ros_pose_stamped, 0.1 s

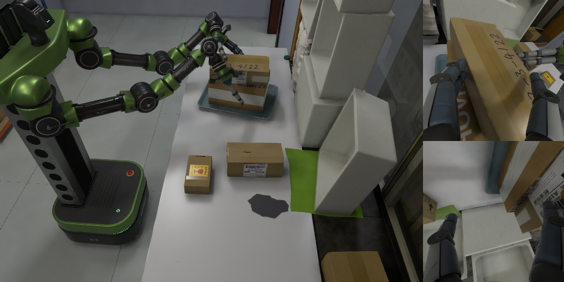R 800 131 953, 59 20 -78, -10 98 18, 126, tips 0 -75 146, 12 87 141, -12 92 138. L 762 340 992, 65 -61 -44, -52 -79 32, 115, tips 0 75 145, 12 -57 152, -12 -56 152. Camera 777 -1039 1845, -6 68 -73, 100 8 -1
right_pose: {position: {x: 0.8001, y: 0.1310, z: 0.9525}, orientation: {x: -0.019, y: 0.943, z: 0.101, w: 0.315}}
right_gripper: {position: 0.1261}
right_thumb: {thumb_x: 0.0000, thumb_y: -0.0749, thumb_z: 0.1456}
right_index: {index_x: 0.0115, index_y: 0.0870, index_z: 0.1407}
right_middle: {middle_x: -0.0115, middle_y: 0.0922, middle_z: 0.1377}
left_pose: {position: {x: 0.7620, y: 0.3404, z: 0.9923}, orientation: {x: 0.834, y: -0.163, z: 0.446, w: 0.281}}
left_gripper: {position: 0.1146}
left_thumb: {thumb_x: 0.0000, thumb_y: 0.0752, thumb_z: 0.1454}
left_index: {index_x: 0.0115, index_y: -0.0574, index_z: 0.1518}
left_middle: {middle_x: -0.0115, middle_y: -0.0557, middle_z: 0.1519}

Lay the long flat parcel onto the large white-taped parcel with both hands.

right_pose: {position: {x: 0.7984, y: 0.1220, z: 0.9817}, orientation: {x: -0.019, y: 0.944, z: 0.101, w: 0.315}}
right_index: {index_x: 0.0115, index_y: 0.0750, index_z: 0.1457}
right_middle: {middle_x: -0.0115, middle_y: 0.0948, middle_z: 0.1355}
left_pose: {position: {x: 0.7615, y: 0.3494, z: 1.0202}, orientation: {x: 0.833, y: -0.166, z: 0.446, w: 0.283}}
left_gripper: {position: 0.1180}
left_index: {index_x: 0.0115, index_y: -0.0674, index_z: 0.1488}
left_middle: {middle_x: -0.0115, middle_y: -0.0567, middle_z: 0.1519}
